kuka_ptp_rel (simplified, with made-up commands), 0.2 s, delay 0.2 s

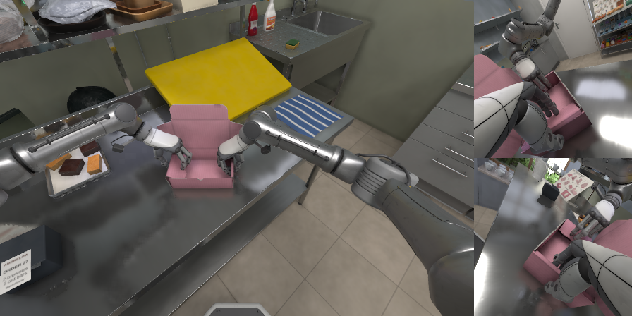R joints 52 26 -54 91 78 -69 -36, 601 23 875, 0 -3 -100, -12 99 -3, 3, tips 16 37 134, 28 57 135, 6 55 134, -11 47 60. L joints 46 57 -49 98 106 -63 -54, 596 216 906, -4 -10 -99, 0 99 -10, 40, tips 13 -19 134, 26 -71 135, 7 -78 135, -11 -44 72. Torso joints 781. Base. Head 0 49. Camera 132 1 1477, 66 0 -75, 0 -100 0

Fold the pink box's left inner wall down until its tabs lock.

R: GRIP(0.0)
L: PTP_REL {A1 0.07, A2 -0.19, A3 -0.29, A4 -0.19, A5 -0.19, A6 -0.78, A7 -1.65}
L: GRIP(26.6)
L: SET_thumb({thumb_x 0.0, thumb_y -1.1, thumb_z 0.4})
L: SET_index({index_x -0.8, index_y 2.5, index_z 0.4})
L: SET_middle({middle_x 0.0, middle_y 2.9, middle_z 0.2})
